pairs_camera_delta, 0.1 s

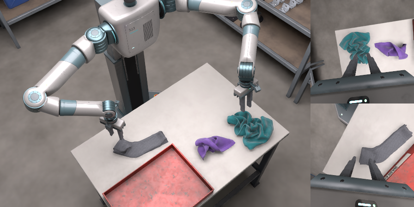R -213 175 1819, 6 57 82, 89 34 -30, 50. L 482 18 1756, 19 69 70, -79 53 -31, 37. Base. Camera 1690, -6 -57 -82

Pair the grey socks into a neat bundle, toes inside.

R: position x=+6 y=+22 z=+26 rotation rx=-2.1 ry=+3.7 rz=-1.8 grip=-5 | L: position x=+0 y=-1 z=+0 rotation rx=-0.1 ry=+0.0 rz=+0.0 | base forward=+0 left=+0 turn_left=+0.0
